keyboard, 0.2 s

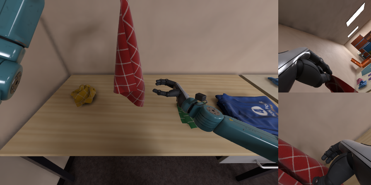R 82 284 380, -95 0 32, 32 0 95, 49, tips 15 16 124, 21 79 125, 4 81 125. L -51 -34 435, 80 57 17, -56 82 -12, 0, tips 14 -43 123, 23 -50 124, 4 -51 124. Base. Head 0 40. Camera 1342, 0 64 77, 100 0 0

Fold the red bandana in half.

R> a21 f1 s3 q1 x7 thumb -1 -2 1 index 0 -1 1 middle 0 -1 1
